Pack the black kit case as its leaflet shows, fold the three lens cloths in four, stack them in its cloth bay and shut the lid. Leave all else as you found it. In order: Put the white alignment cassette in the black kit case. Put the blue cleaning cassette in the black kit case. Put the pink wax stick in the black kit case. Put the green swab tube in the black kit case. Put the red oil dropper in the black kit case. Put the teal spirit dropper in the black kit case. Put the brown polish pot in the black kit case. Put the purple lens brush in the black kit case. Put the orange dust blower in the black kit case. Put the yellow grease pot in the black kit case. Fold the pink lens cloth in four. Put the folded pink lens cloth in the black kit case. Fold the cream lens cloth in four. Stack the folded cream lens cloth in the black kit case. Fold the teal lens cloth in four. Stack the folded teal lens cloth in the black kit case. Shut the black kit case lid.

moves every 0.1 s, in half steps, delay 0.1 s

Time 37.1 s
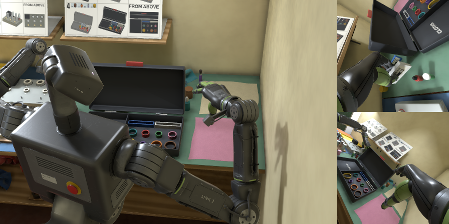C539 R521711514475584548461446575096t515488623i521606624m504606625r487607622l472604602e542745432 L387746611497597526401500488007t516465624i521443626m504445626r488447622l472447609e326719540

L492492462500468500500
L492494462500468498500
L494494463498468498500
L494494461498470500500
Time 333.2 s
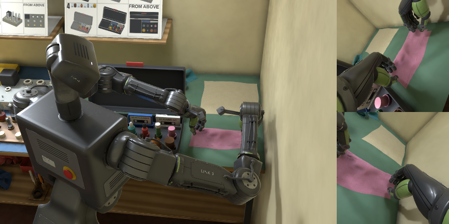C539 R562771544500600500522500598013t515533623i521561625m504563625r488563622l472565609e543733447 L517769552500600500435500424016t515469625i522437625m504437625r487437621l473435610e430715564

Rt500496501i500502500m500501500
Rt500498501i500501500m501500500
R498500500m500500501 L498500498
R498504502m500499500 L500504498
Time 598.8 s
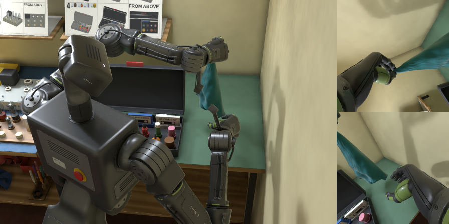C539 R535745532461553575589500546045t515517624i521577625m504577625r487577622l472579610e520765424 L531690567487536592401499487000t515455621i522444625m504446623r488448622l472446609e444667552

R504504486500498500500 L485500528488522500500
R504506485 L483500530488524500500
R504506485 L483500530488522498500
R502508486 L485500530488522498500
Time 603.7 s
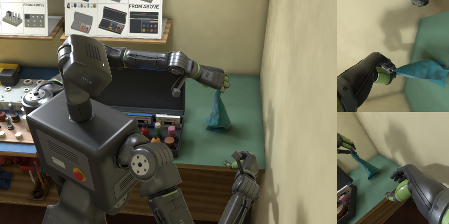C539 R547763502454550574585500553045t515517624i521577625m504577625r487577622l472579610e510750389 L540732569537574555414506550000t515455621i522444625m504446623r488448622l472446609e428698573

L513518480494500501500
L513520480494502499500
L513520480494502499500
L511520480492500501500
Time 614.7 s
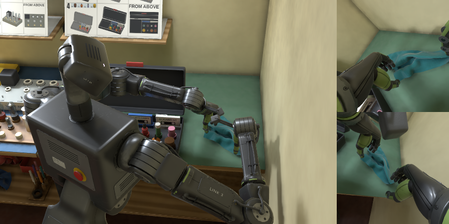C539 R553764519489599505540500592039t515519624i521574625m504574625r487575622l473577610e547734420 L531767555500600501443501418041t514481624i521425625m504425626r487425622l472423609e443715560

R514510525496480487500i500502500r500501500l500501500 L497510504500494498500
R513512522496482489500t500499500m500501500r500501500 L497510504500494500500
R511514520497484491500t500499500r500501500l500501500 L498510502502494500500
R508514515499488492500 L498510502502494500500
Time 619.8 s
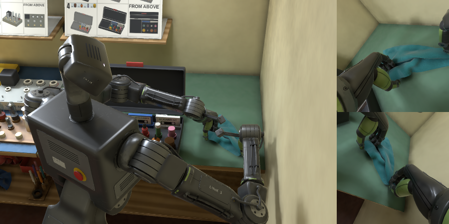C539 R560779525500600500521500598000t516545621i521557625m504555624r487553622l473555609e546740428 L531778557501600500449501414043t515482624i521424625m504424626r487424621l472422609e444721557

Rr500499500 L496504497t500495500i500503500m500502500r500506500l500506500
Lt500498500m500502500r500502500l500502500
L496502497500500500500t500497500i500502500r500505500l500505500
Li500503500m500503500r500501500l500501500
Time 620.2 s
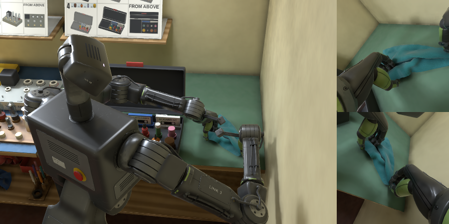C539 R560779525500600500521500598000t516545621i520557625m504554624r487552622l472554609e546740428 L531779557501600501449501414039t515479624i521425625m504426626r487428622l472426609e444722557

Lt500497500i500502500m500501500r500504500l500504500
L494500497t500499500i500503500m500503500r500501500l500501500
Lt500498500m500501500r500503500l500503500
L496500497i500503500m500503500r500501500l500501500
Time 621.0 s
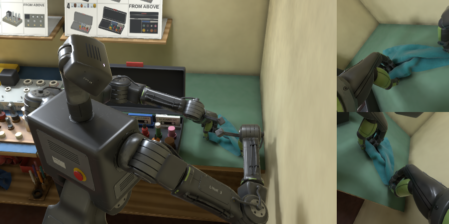C539 R560779526500600500521500598000t516545621i520557625m504554624r487552622l472554609e546740428 L531779556501600501449502414029t516474624i521429625m504430625r487434621l472431609e443722557

Li500505499
Lt500495499i500504499m500503500r500503500l500502500
L496500499i500504500m500503500r500503500l500503500
Lt500497500i500503500
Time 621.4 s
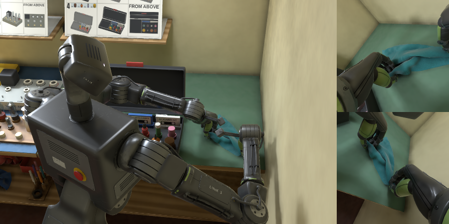C539 R560779526500600500521500598000t516545621i520557625m504554624r487552622l472554609e546740428 L530779556501600501449502414014t516464622i521435624m504434625r487436621l472434609e443722557

Lt500498500m500503500r500502500l501503500
Lt500497500i500503500m500504500r500502500
Lr500502500l500503500
L496500497t500498499m500504499r500502500
Lt500499500i500501500m500504500r500503500l500503500
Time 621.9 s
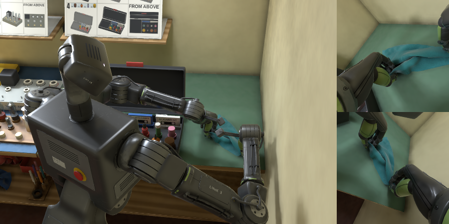C539 R560779526500600500521500598000t516545621i520557625m504554624r487552622l472554609e546740428 L530779556501600501449502414007t516461622i521439624m504437625r488439621l472438609e443722557

Lt500501501
Lt500504501i500499500
Lt500502501i500501500r500502500l500501500
Ll500501500
L498500500t500498500m500503500
Lt500492498i500504499m500504499l500501500
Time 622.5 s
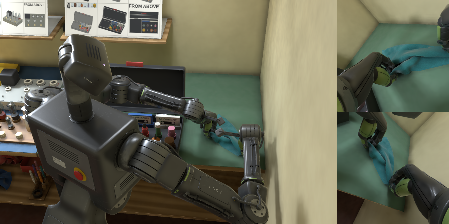C539 R560779526500600500521500598000t516545621i520557625m504554624r487552622l472554609e546740428 L530779556501600501449502414008t516463623i521440625m504438625r488443622l473441609e443722557

Lt501487495i499507498m500506498r500501500l500501500
L496498497t501486495i499508498m500506498
L498498500t501488495m500506498r500501500l500502500
Li500508497r500501500
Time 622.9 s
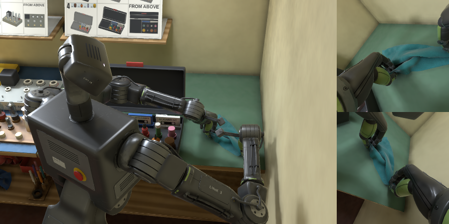C539 R560779526500600500521500598000t516545621i520557625m504554624r487552622l472554609e546740428 L530779556501600501449502414000t516457621i520442624m504443624r488444622l473442609e443722557

L498498502502500498500t501488495i500509497m500504499r500502500l500502500
hold
hold
L498500502t501487495m501504499r500501500l500501500
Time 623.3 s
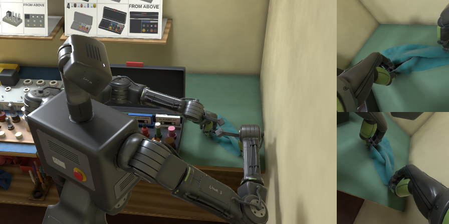C539 R560779525500600500521500598000t516545621i520557625m504554624r487552622l472554609e546740428 L530779556502600502449503414000t516457622i521442625m504444624r488446622l472444609e443722557

hold
Li500509497
L498498500i500510496m500505498r500501500l500501500
Lt501486494
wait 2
R496494499
R496490501 L496496499
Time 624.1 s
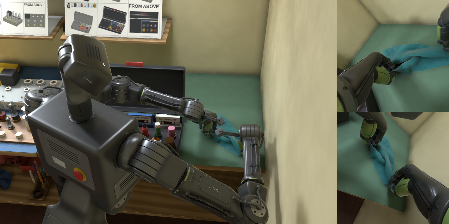C539 R560779526500600500521500598000t516545621i520557625m504554624r487552622l472554609e546740428 L531779556502600502449503414000t516457622i522442625m504445624r488447622l472446609e443722557

R496484501 L496492499
R496478501 L496490501
R495472503 L494488499498500500500
R495468505502502500500 L492486499
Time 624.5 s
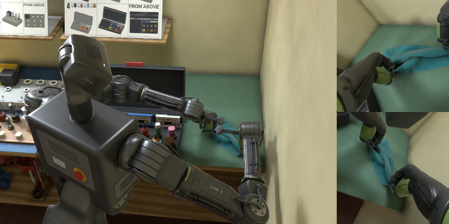C539 R559776526500600500521500598000t516546621i520557625m504554624r487552622l472554609e547739428 L530778556502600502449503414000t516456622i522442625m504445625r488447622l472446609e443722557

R495466507 L490482498
R495464507500502500500 L488480496500502502500
R494460511500504500500 L485476494500504502500
R496456515 L479474495498506502500
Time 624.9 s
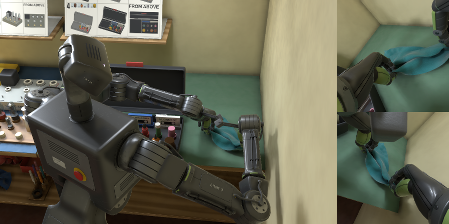C539 R559769528500600500523500597000t516546621i520557625m504554624r487552622l472554609e548738430 L529775556501600501448501415000t516456622i522442625m504445625r488447622l472446609e442721559

R495452519500504500500 L475470492498508500500
R495452519500504500500 L473468490498508500500
R495452521500504500500 L473466490500508502500
R495452521500504500500 L476462488500508502500
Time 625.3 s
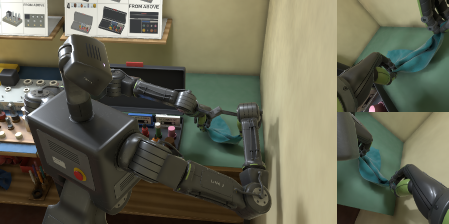C539 R558760532500600500525500597000t516546621i520557625m504554624r487552622l472554609e549736436 L524769554501600500443500418000t517456622i522442625m504445625r488447622l472446609e438719563

R494452523500504498500 L476456486500508500500
R496454524 L476452484498508500500e487476516
R496456524500502500500 L480452485498508500500e492472513
R497462520 L482458487500506500500
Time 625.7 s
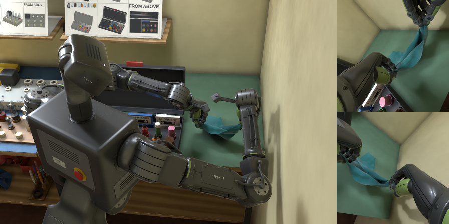C539 R558750537500600500528500596000t516546621i520557625m504554624r487552622l472554609e551734444 L519759551500600500438500421000t517456622i522442625m504445624r488447622l472446609e435714567

R496472514500502500500 L487470490500504500500
R497484508 L491482493
R497490504 L495490495500502500500
hold
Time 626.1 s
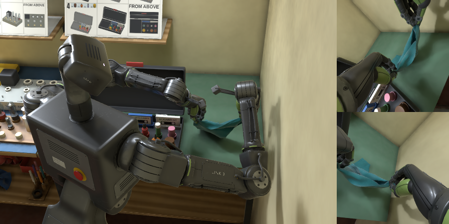C539 R558745540500600500529500596000t516546621i520557625m504554624r487552622l472554609e551731449 L517754549500600499436500423000t517456622i522442625m504447624r488447622l472446609e434711568

hold
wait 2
R498492502 L498490502
R497486504 L495482503
R497474508 L493468505
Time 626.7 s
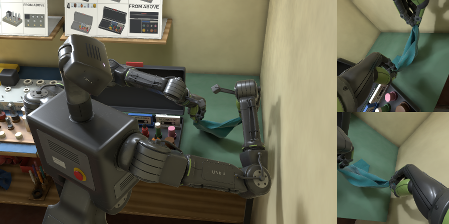C539 R558744540500600500529500596000t516546621i520557625m504554624r487552622l472554609e552731450 L517753549500600500436500423000t517456622i522442625m504447624r488447622l472446609e434711568

R498464510 L493458505
R498456512 L493446507
R498450514 L493440509
R498446514 L490436511
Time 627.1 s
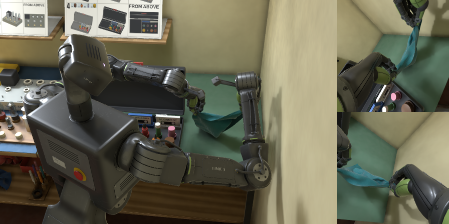C539 R558737543500600500529500596000t516546621i520557625m504554624r487552622l472554609e552728454 L516744551500600500436500423000t517456622i522442625m504447624r488447622l472446609e433707569

R498444512 L492438511e502460502
R498448510 L493442509
R499456508 L495450507
R499466504 L495464505
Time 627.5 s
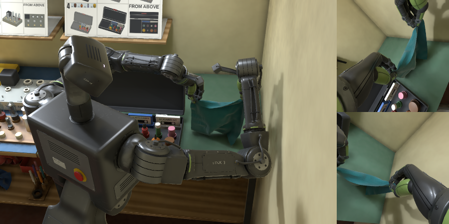C539 R559726546500600500529500596000t516546621i520557625m504554624r487552622l472554609e553723461 L515731553500600500436500423000t517456622i522442625m504447624r488447622l472446609e432699570

R497480504 L496478501
R496490501 L498488500
hold
hold
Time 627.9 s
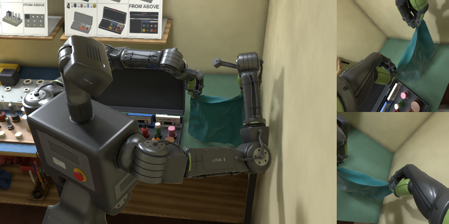C539 R559723546500600500529500596000t516546621i520557625m504554624r487552622l472554609e553720463 L515727554500600499436500423000t517456622i522442625m504447624r488447622l472446609e433697570

hold
hold
hold
hold
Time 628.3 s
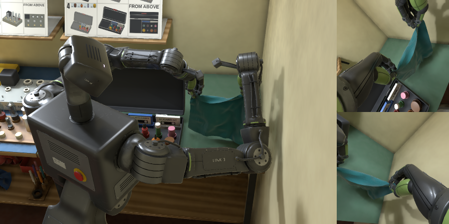C539 R559723546500600500529500596000t516546621i520557625m504554624r487552622l472554609e553720463 L515727553500600500436500423000t517456622i522442625m504447624r488447622l472446609e433697570

hold
hold
R498496500
hold
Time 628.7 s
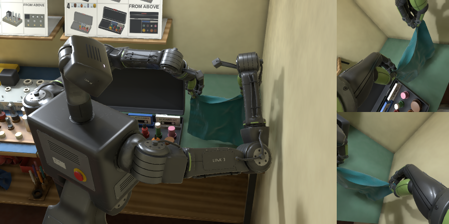C539 R559723546500600500529500596000t516546621i520557625m504554624r487552622l472554609e553720463 L515727553500600500436500423000t517456622i522442625m504447624r488447622l472446609e433697570

hold
hold
L496498499
hold
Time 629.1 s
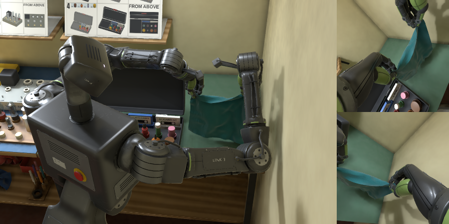C539 R559723546500600500529500596000t516546621i520557625m504554624r487552622l472554609e553720463 L515727553500600500436500423000t517456622i522442625m504447624r488447622l472446609e433697570

hold
hold
hold
hold
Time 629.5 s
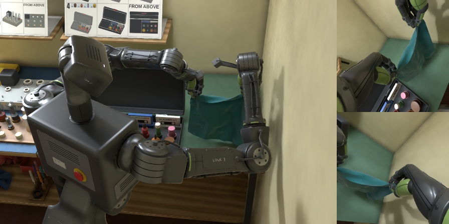C539 R559723546500600500529500596000t516546621i520557625m504554624r487552622l472554609e553720463 L515727553500600500436500423000t517456622i522442625m504447624r488447622l472446609e433697570

hold
hold
hold
hold
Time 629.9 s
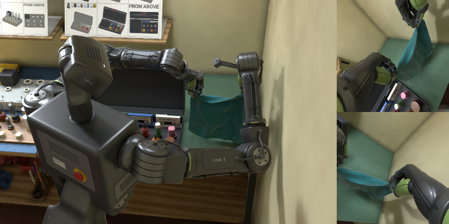C539 R559723546500600500529500596000t516546621i520557625m504554624r487552622l472554609e553720463 L515727554500600500436500423000t517456622i522442625m504447624r488447622l472446609e433697570

hold
hold
hold
hold
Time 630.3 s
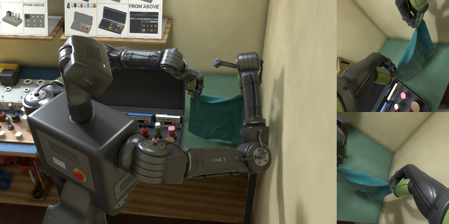C539 R559723546500600500529500596000t516546621i520557625m504554624r487552622l472554609e553720463 L515727554500600500436500423000t517456622i522442625m504447624r488447622l472446609e433697570

hold
hold
hold
hold
